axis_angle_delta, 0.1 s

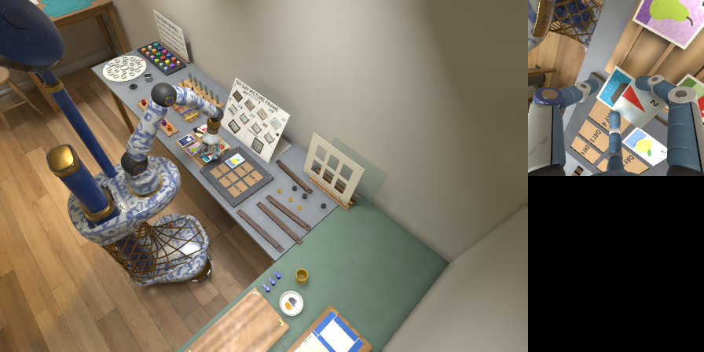R 401 35 895, -37 -4 -93, 92 10 -37, 58, tips 0 -35 145, 35 18 146, -33 17 146. Base. Camera 48 -1035 2186, 33 49 -81, 83 -56 0

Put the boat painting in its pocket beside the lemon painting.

position: 3.1 -4.2 0.5; rotation: -0.50 0.86 0.04 1.1; gripper: 4.4; thumb: 0.0 -0.1 0.0; index: -0.5 -0.1 -0.2; middle: 0.6 -0.1 -0.1
base: 0.0 0.0 0.0
